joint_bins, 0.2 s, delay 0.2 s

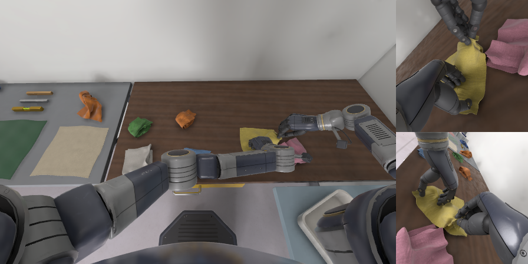R joints 73 68 -98 58 129 -75 -101, 464 -366 872, 7 24 -97, 29 92 25, 0, tips 15 48 123, 23 58 127, 5 45 122, -13 47 122, -28 49 109. L joints -47 53 -54 41 4 -74 83, 405 -274 817, 0 0 -100, -100 9 0, 40, tips 15 -19 124, 21 -74 126, 4 -74 126, -13 -75 121, -28 -77 109. Torso joints 622. Base. Head 0 57. Camera 103 -3 1469, 54 0 -84, 0 -100 0

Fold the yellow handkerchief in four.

128 128 128 128 128 128 128 0 128 128 128 128 128 128 128 128 128 128 128 128 128 128 128 128 128 128 127 128 129 128 107 128 128 128 128 128 128 128 128 127 128 128 128 128 128 128 128 128 128 128 128 128
